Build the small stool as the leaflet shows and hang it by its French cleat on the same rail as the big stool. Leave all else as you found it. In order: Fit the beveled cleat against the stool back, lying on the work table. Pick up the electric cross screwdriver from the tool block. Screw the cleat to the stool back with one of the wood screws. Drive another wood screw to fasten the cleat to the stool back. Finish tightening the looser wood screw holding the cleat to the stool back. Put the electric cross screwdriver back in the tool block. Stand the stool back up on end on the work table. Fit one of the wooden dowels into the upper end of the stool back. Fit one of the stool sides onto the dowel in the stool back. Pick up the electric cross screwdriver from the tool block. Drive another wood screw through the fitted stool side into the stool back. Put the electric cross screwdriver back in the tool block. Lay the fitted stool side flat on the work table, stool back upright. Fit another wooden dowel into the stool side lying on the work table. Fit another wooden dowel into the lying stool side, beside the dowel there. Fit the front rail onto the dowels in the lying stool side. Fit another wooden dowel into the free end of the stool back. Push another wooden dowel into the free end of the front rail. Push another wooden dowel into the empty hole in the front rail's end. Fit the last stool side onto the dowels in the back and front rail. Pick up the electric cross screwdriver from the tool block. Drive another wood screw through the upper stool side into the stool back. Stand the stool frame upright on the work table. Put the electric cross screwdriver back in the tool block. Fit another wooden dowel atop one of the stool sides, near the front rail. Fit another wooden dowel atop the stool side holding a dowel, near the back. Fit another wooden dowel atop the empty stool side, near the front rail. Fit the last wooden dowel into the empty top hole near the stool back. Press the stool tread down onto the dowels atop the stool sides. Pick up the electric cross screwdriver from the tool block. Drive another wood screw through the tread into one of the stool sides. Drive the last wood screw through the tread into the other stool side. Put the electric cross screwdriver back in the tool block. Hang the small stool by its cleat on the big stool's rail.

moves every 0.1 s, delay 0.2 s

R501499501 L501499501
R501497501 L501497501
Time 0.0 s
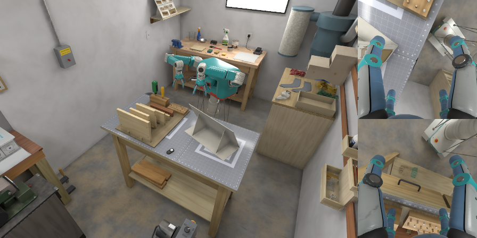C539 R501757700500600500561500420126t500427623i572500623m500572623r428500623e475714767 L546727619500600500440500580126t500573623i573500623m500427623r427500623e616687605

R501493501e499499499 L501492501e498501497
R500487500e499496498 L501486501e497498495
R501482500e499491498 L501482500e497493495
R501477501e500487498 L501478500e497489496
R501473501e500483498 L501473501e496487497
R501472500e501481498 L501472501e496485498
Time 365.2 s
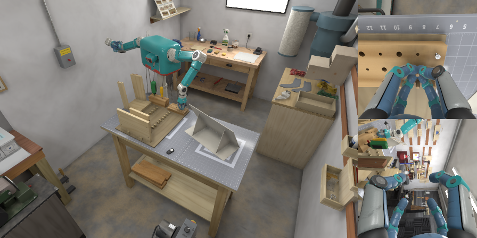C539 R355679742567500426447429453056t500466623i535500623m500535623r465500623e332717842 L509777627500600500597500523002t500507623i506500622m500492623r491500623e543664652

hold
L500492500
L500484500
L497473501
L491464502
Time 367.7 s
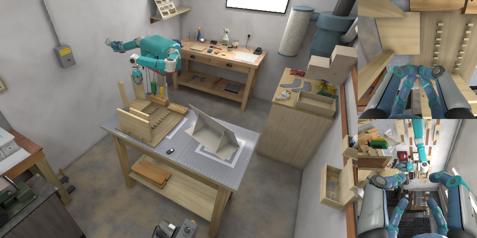C539 R355679742567500426447429453056t500466623i535500623m500535623r465500623e333716842 L411717639506600497597495524001t500507623i506500622m500492623r491500623e483672630

L445483507499500500500t499484489m498526481
L447484507t499484489m498526481
L455490507499500500500t499484489m498526481
L466497505499500500500t499484489m498526481
L483500502t499484489m498526481
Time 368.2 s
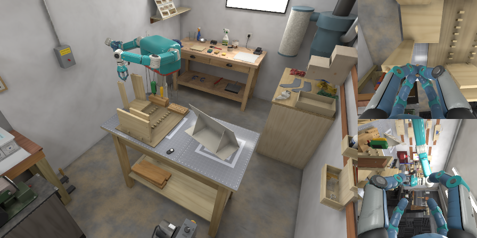C539 R355679742567500426447429453056t500466623i535500623m500535623r465500623e333717842 L381709642507600496597494524001t500507622i506500622m500492623r491500623e452669641

L496499500t499484489m498526481
Lt499484489m498526481
L501498500t499484489m497526481
Lt499484489m497526481
Lt499484489m497526481
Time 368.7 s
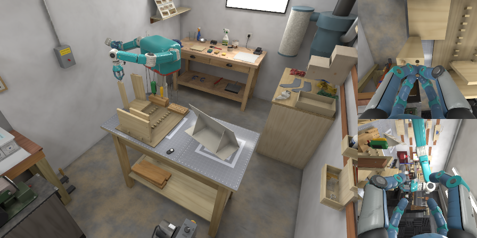C539 R355679742567500426447429453056t500466623i535500623m500535623r465500623e333717842 L375709643507600496597494524001t500507622i506500622m500492623r491500623e442669648

L501501501t499484489m497526481
L501503501t499484489m497526481
L501504501t499484489m497526481
L501504501t499484489m497526481
L501504500t499484489m497526481
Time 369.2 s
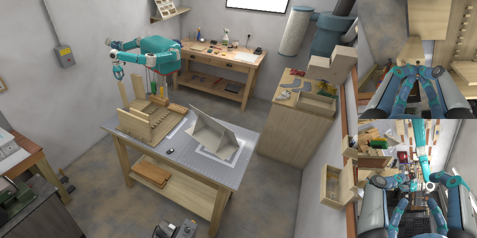C539 R355679742567500426447429453056t500466623i535500623m500535623r465500623e333717842 L375711643507600496597495524001t500507622i506500622m500492623r491500623e442669647

L501504500t499484489m497526481
L502504501t499484489m497526481
L502504501t499484489m497526481
L501503500t499484489m497526481
L501505499t499484490m497526482
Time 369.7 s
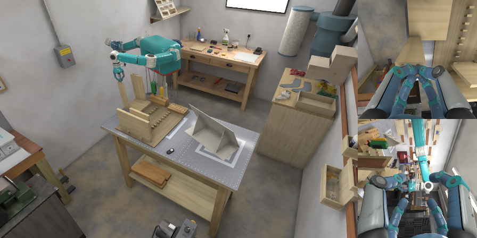C539 R355679742567500426447429453056t500466623i535500623m500535623r465500623e333717842 L375713643507600496597495524001t500507622i507500622m500492623r491500622e443671647

L501506499t499484490m497526482
L501507499t499484490m497526482
L501509499t499484490m497526482
L501510499t499484490i478500485m497526482
L501511499t499484490m497526482
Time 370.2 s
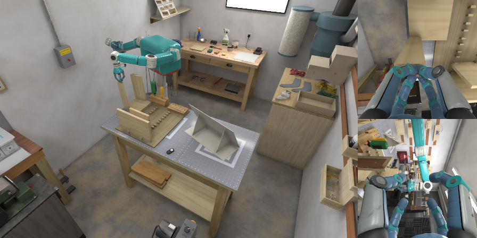C539 R355679742567500426447429453056t500466623i535500623m500535623r465500623e333717842 L375715643506600495597495524001t500507623i507500622m500492623r492500622e443672646

L502512499t499484490m497526482
Lt499484490m497526482
Lt500483489i477500483r524500484
hold
hold
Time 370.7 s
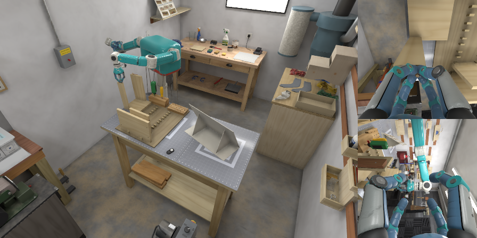C539 R355679742567500426447429453056t500466623i535500623m500535623r465500623e333717842 L375715643505600495597496524001t500507623i506500622m500492623r492500622e444672646

L501508498t500491495i488500493m500514492r513500493
L501505499t500501500i500500501m500501500r501500500
L501503499t500502500i501500500m500499500r499500500
L501501499t500500499
L501498500t500500499i500500499m500499499r499500499
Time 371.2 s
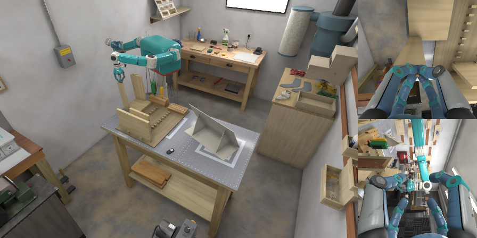C539 R355679742567500426447429453056t500466623i535500623m500535623r465500623e333717842 L375715643506600495597495524004t500508623i508500623m500491624r490500623e444672646

L501496501i499500499m500500499r500500499
Lt500509500i509500499m500491499r491500500
Lt500514500i514500499m500488500r488500501
L500498500i513500500r490500501
Lt500505500i507500501
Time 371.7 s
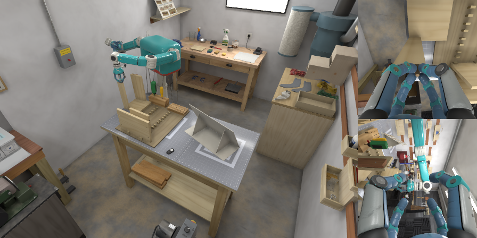C539 R355679742567500426447429453056t500466623i535500623m500535623r465500623e332717842 L375715643507600496597495524014t500514623i513500622m500486623r486500622e443672646

Li502500501m500498500
L501499501t500502501i503500501m500497500r497500500
Lm500497500r497500500
Lt500504500i504500500m500495500r495500500
Lt500504500i504500500m500495500
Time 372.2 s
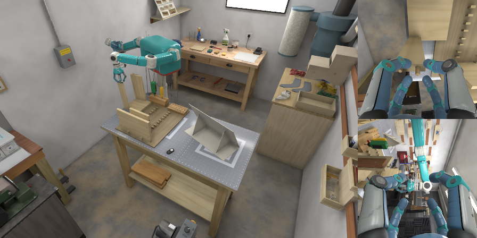C539 R355679742567500426447429453056t500466623i535500623m500535623r465500623e333717842 L375715642507600496597495524033t500523623i523500623m500477623r477500623e443672646

Lr497500500
Lm500498500r498500500
Lt500503500i504500500m500497500r496500500
Li503500500
hold
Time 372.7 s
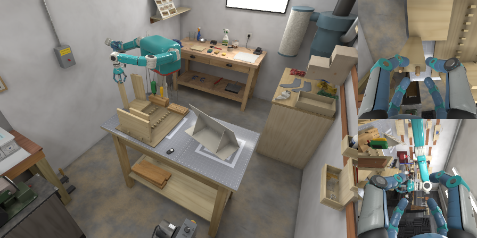C539 R355679742567500426447429453056t500466623i535500623m500535623r465500623e333717842 L375715642507600496597495524042t500528623i527500623m500472623r473500623e443672646

hold
L501500501t500502500i502500500m500498500r498500500
L501504501m500498500
L502509500t500503500i503500500m500497500r497500500
L502517499e503506497
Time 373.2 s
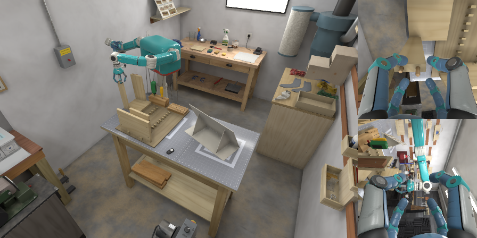C539 R355679742567500426447429453056t500466623i535500623m500535623r465500623e333717842 L375716643507600496597495524048t500531623i531500623m500469623r469500623e443672646

L502523499m500498500
L503524500
L503524500500501500500
L502519499
L502515500
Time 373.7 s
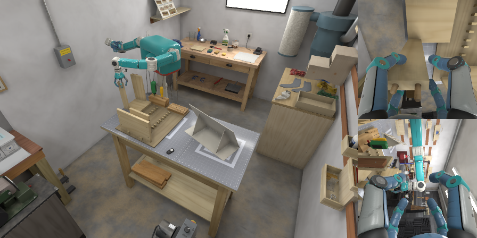C539 R355679742567500426447429453056t500466623i535500623m500535623r465500623e333717842 L376727642507600496597494524054t500533623i533500623m500467623r467500623e445677645

L501510500
L501508500
hold
L502502501
hold
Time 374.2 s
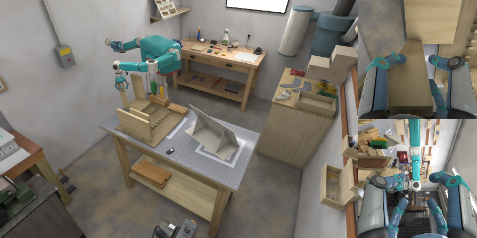C539 R355679742567500426447429453056t500466623i535500623m500535623r465500623e333717842 L376734642506600495597495523054t500534623i533500623m500466623r466500623e445681644

hold
hold
L502504500
L502506500
L502508500
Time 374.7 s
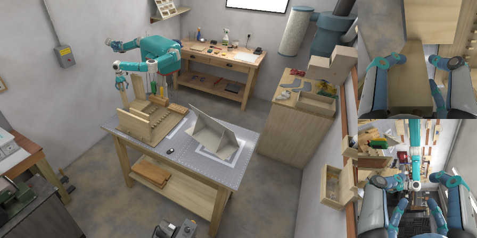C539 R355679742567500426447429453056t500466623i535500623m500535623r465500623e333717842 L376734642506600496597495523054t500534623i533500623m500466623r466500623e445681644

L502511500
L502513499
L503515499
L503517499
L503518499
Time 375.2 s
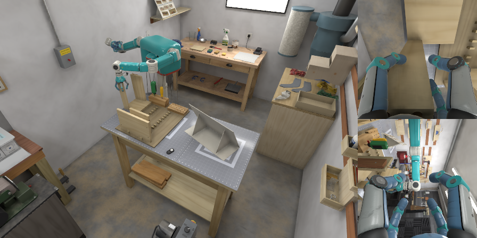C539 R355679742567500426447429453056t500466623i535500623m500535623r465500623e333717842 L376734642506600495597496523054t500534623i533500623m500466623r466500623e445682644

L503520499
L504521499500500498500
hold
hold
hold
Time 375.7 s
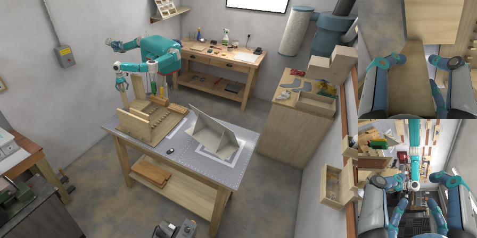C539 R355679743567500426447429453056t500466623i535500623m500535623r465500623e333717842 L376736642506600495597496523054t500534623i533500623m500466623r466500623e445683644

L503520499
L503522498
L504524498
L504524498
L504524498
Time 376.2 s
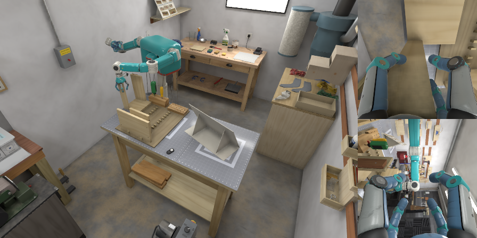C539 R355678743567500426447429453056t500466623i535500623m500535623r465500623e333717842 L376736642505600495597496523054t500534623i533500623m500466623r466500623e445683644

hold
hold
hold
L504517499t500501500i501500500
L503509499
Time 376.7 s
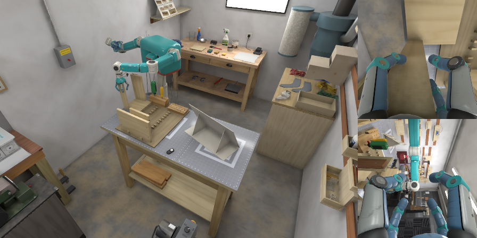C539 R355678743567500426447429453056t500466623i535500623m500535623r465500623e333717842 L376736642505600495597496523054t500534623i533500623m500466623r466500623e445683644

L501494499
L500478501500499499500i501500500m500499500r499500500
L501462502500497500500e501479501
L505456501499495501500e504475499
L512461498499489501500
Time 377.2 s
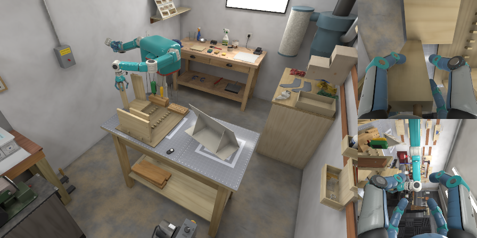C539 R354679741567500426447429453056t500466623i535500623m500535623r465500623e332717842 L376731642507600496597494524055t500534623i534500623m500466623r466500623e445681644

L520468493499481500500t500501500m500499500r499500500
L527473489498474501500
L532477488498470501500
L535479487498468501500
L535480486498468502500i501500500r499500500e533485488
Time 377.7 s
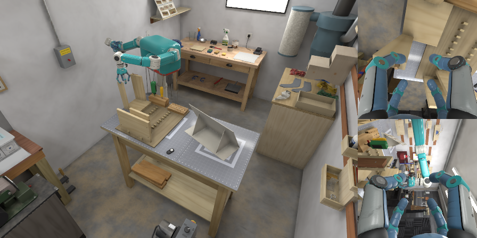C539 R354679742567500426447429453056t500466623i535500623m500535623r465500623e333716842 L385713638507600495584497554057t500535623i535500623m500465623r465500623e452671641

L534484483499468502500e534485490
L532486481499467502500
L531489479499467503500
L531491476499468503500t500501500i501500500m500499500
L530495473499468504500
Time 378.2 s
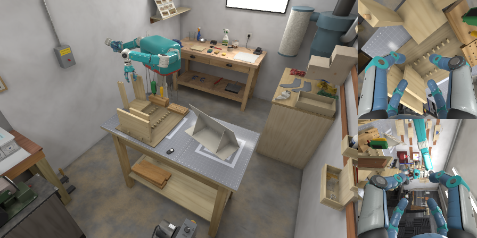C539 R355679742567500426447429453056t500466623i535500623m500535623r465500623e332717842 L403704629506600496538502593057t500535623i535500623m500465623r464500623e470665634

L528497472499468504500
L527500470499468505500
L526502468499468505500i501500500m500499500r499500500
L527502467499468505500e527499500
L527502467499468505500
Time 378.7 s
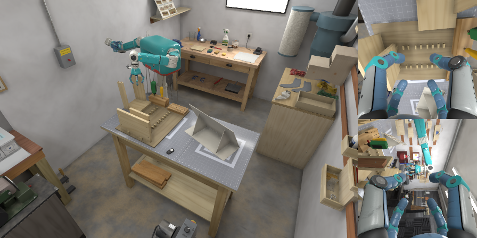C539 R355679742567500426447429453056t500466623i535500623m500535623r465500623e332717842 L419703614500600496478504597059t500536623i536500623m500464623r464500623e486665632

L526501468498468506500
L526502468498468506500t500501500m500499500r499500500
L527502467499468505500
L527502467499468505500t500501500i501500500m500499500r499500500
L526503468499468505500t500501500
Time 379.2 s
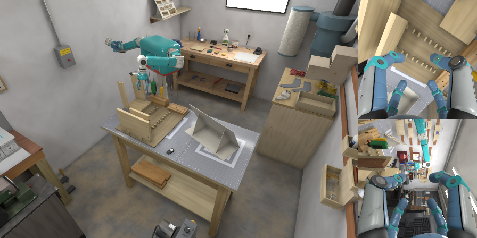C539 R355679742567500426447429453056t500466623i535500623m500535623r465500623e332717842 L433705595493599491426501567060t500537623i537500623m500463623r463500623e499665632

L525502468499469506500
L526502468498468505500
L527502468498468505500t500501500i501500500m500499500r499500500
L526503468499468505500e503500501
L526502468499469505500
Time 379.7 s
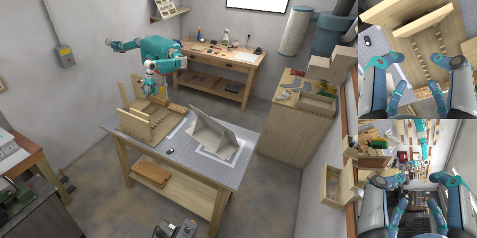C539 R355679742567500426447429453056t500466623i535500623m500535623r465500623e332717842 L446707577491598484401493513062t500538623i537500623m500463623r463500623e505667632

L523501471498472505500
L520502476499476504500
L514501483499483503500
L508500490499489502500
L504499496
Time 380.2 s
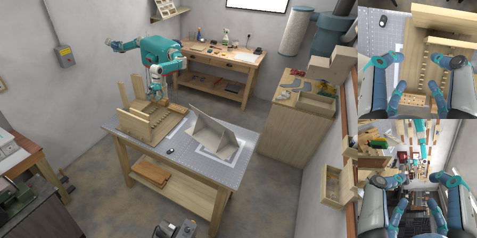C539 R355679742567500426447429453056t500466623i535500623m500535623r465500623e332717842 L459708562492597478409484462063t500538623i538500623m500462623r462500623e505668632

L502498499
L501498500500500500500
hold
hold
B500500499
B496500490
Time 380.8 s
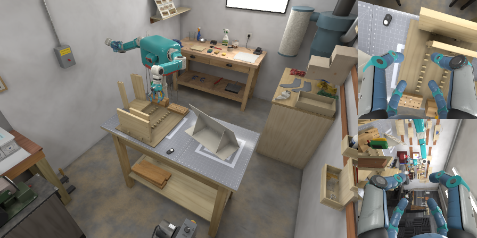C539 R355679742567500426447429453056t500466623i535500623m500535623r465500623e333717842 L460709560492597477412483456063t500538623i538500623m500462623r462500623e504668632

B490500473
L501498503 B485500456
R503498505 B482499445
L500498501 B480498439
B481496438
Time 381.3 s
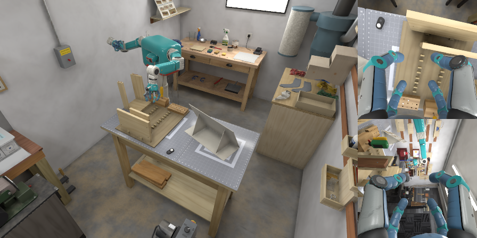C539 R357679750562500422444429456056t500466623i535500623m500535623r465500623e341717851 L450709561491597478409483462063t500538623i538500623m500462623r462500623e498668630

B484495443
B490494457
L501499500
R499499499
R499499498 L501500499
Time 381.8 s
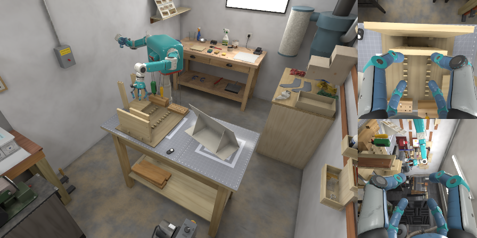C539 R363679770549500413438429466056t500466623i535500623m500535623r465500623e364717872 L426708569487597479404483477063t500538623i538500623m500462623r462500623e484668629

L504499500
hold
hold
hold
hold
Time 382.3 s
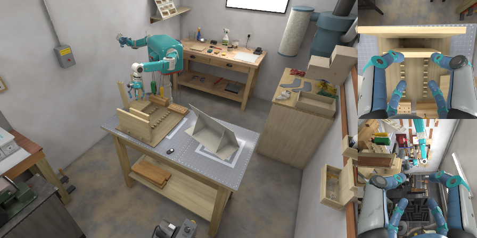C539 R364678772547500412438429467056t500466623i535500623m500535623r465500623e366717874 L422709569487597479404483479063t500538623i538500623m500462623r462500623e482668629

hold
hold
L502504501 B500500500
L501512501
L502524501
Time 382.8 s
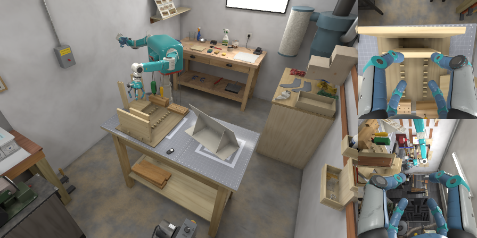C539 R364679772547500412437429467056t500466623i535500623m500535623r465500623e366717874 L422709569487597479404483479063t500538623i538500623m500462623r462500623e482668629

L502534500
L501539500500499500500
L501538500
L502528501
L502516501
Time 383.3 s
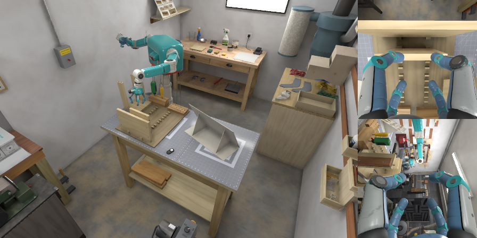C539 R364679772547500412437429467056t500466623i535500623m500535623r465500623e367717874 L422723570487597479404483479063t500538623i538500623m500462623r462500623e484673628

L501506500
hold
L501499501
hold
hold
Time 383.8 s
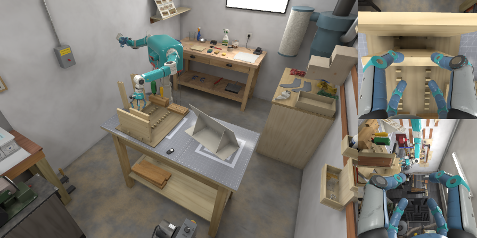C539 R364679772547500412437429467056t500466623i535500623m500535623r465500623e366717874 L422732570487597479404483479063t500538623i538500623m500462623r462500623e485677627

hold
hold
hold
L501498500
hold
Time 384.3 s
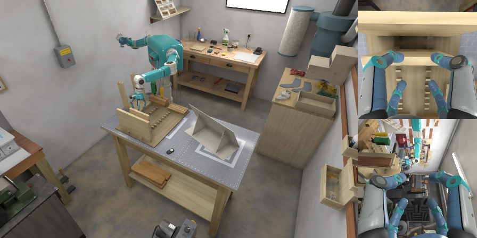C539 R364679772547500412437429467056t500466623i535500623m500535623r465500623e366717874 L422732570487597479404483479063t500538623i538500623m500462623r462500623e485677627

hold
hold
Le500495501
Le498490501
Le498488502
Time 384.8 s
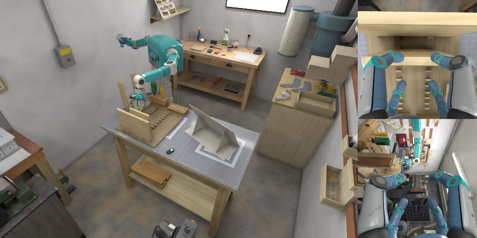C539 R364679772547500412437429467056t500466623i535500623m500535623r465500623e366717874 L422732570487597479404483479063t500538623i538500623m500462623r462500623e485677627

Le498489502
Le497489502
Le496488502
Le496489502
Le495489502
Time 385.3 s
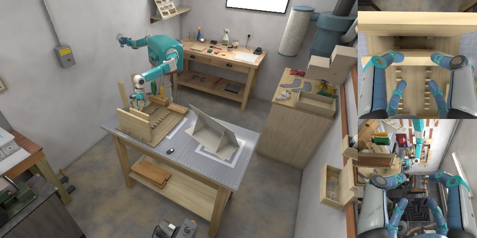C539 R364679772547500412437429467056t500466623i535500623m500535623r465500623e366717874 L422732570487597479404483479063t500538623i538500623m500462623r462500623e484671628

Le495489503
Le495490503
Le494490503
hold
hold
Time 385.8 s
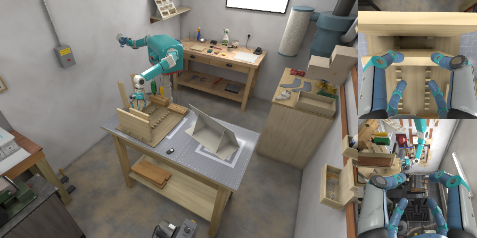C539 R364679772547500412437429467056t500466623i535500623m500535623r465500623e367717874 L422732570487597479404483479063t500538623i538500623m500462623r462500623e481665629

hold
L499502498
L497506496
L495511495
L495515494500501500500
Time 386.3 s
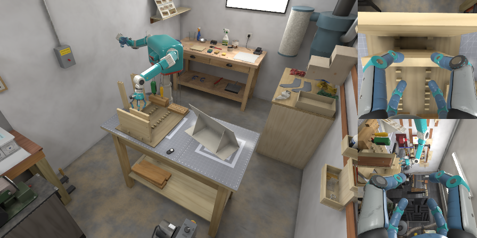C539 R364679772547500412437429467056t500466623i535500623m500535623r465500623e366717874 L422733569487597479404483478063t500538623i538500623m500462623r462500623e480664630

L497519496
L500521499
L501517501
L501511501
L500505500
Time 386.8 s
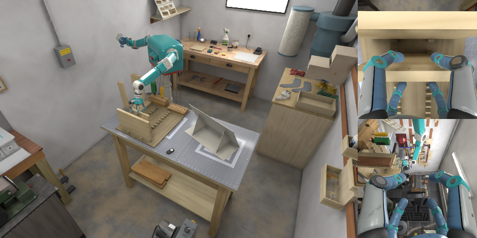C539 R364679772547500412437429467056t500466623i535500623m500535623r465500623e366717874 L420743567487597480404483479063t500538623i538500623m500462623r462500623e475670629

hold
hold
L501498501t500495500i496500500m500504500r504500500
Lt500488500i488500500m500512500r512500500
Lt500488500i488500500m500512500r512500500
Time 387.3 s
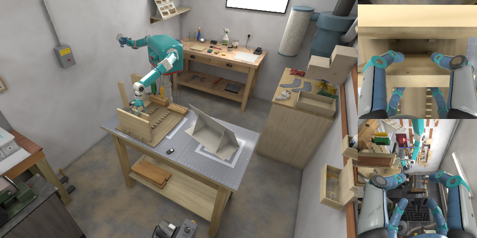C539 R364679772547500412437429467056t500466623i535500623m500535623r465500623e366717874 L420746567487597480404483479063t500538623i538500623m500462623r462500623e474672629

Lt500487500i488500500m500512500r512500500
Lt500487500i487500500m500512500r512500500
Lt500491500i488500500m500512500r512500500
Lt500491495i487500494m500513494r514500494
Lt500480486i472500481m500529480r530500480
